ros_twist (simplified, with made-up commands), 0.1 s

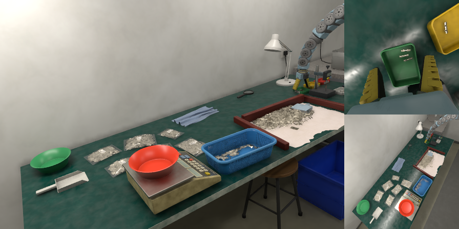R 159 519 776, 2 6 -100, 96 -27 0, 92. Base. Camera -1630 -773 1503, 41 83 -37, 86 -49 -13

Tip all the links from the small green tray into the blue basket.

twist: {linear: {x: -0.001, y: 0.000, z: -0.034}, angular: {x: 0.00, y: 0.00, z: 0.00}}
gripper: {position: 0.092}
cmd_vel: {linear: {x: 0.000, y: 0.000}, angular: {z: 0.00}}
